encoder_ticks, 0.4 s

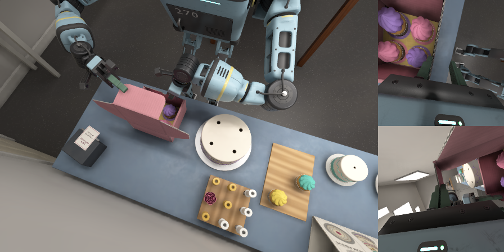R joints 75 63 -57 117 -32 21 20, 503 -132 281, 36 93 -4, -12 0 -99, 2. L joints 95 22 -84 118 -110 78 2, 371 -28 105, -1 -33 -94, -100 3 0, 42. Torso joints 400. Base. Camera 732 191 819, -31 -13 -94, -33 94 -2
2900,2765,1395,3383,1684,2286,2275,2,3127,2297,1094,3385,793,2935,2068,42,400,0,0,2048

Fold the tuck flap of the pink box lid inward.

2725,2694,1552,3350,1684,2330,2004,0,3127,2297,1094,3385,793,2935,2068,42,400,0,0,2048
